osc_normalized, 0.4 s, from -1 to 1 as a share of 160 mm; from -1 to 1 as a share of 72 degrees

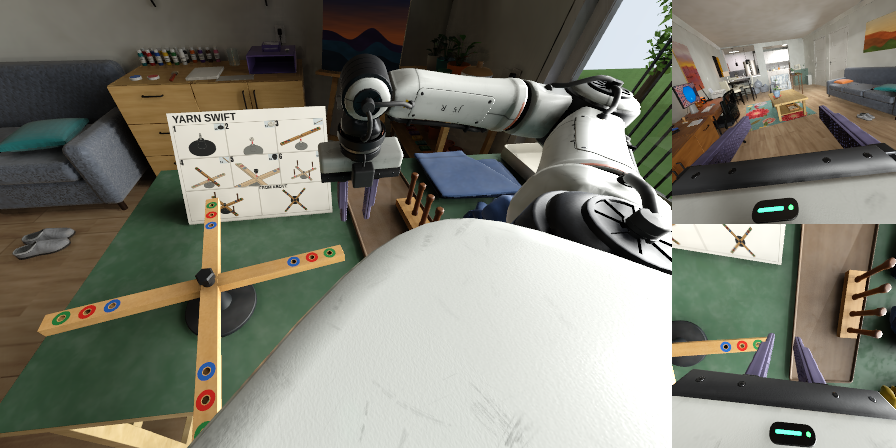R 321 -426 177, 11 -16 -98, -75 -66 3, 36. L 2 657 388, 90 42 -7, 42 -91 0, 128. Base. Head -55 44. Camera 117 -67 539, 41 -59 -69, -82 -57 0

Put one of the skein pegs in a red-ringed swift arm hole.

[-0.334, -0.489, 0.035, -0.034, -0.032, -0.123, 0.44, 0.000, 0.000, 0.000, 0.000, 0.000, 0.000, -1.00, 0.000, 0.000, 0.000, 0.000, 0.000]
